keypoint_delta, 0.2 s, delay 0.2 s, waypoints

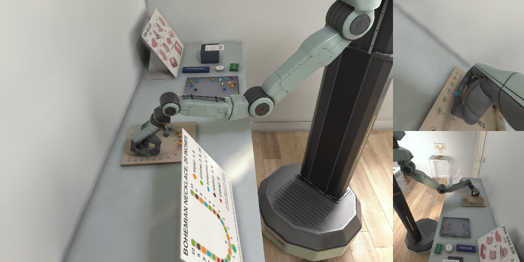R -268 839 846, 1 100 1, -100 1 1, 5, tips 22 38 129, 24 71 131, 8 53 80, -13 50 71. Base. Camera 859, -5 65 76, 100 8 0

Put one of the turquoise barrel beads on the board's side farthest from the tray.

R500506501504499499495499499t500499500i500501500m500500500r500500500 B500500500
